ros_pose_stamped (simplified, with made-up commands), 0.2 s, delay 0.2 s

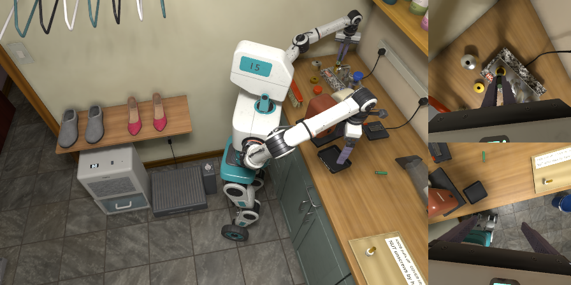R 387 -211 346, 0 0 -100, 0 -100 0, 128. L 457 621 151, 0 0 -100, 100 -9 0, 13. Base. Camera 104 -977 1310, -17 57 -80, 97 23 -5
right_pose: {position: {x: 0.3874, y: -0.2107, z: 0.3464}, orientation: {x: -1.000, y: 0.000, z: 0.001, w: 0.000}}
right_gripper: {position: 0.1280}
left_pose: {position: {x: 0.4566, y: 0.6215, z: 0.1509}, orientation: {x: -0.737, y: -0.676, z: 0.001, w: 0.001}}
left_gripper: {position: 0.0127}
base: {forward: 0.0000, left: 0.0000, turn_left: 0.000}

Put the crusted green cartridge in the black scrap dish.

right_pose: {position: {x: 0.3901, y: -0.2148, z: 0.3429}, orientation: {x: -0.999, y: 0.035, z: 0.001, w: 0.000}}
right_gripper: {position: 0.0880}
left_pose: {position: {x: 0.4088, y: 0.5573, z: 0.1815}, orientation: {x: -0.734, y: -0.680, z: 0.001, w: 0.001}}
left_gripper: {position: 0.0004}
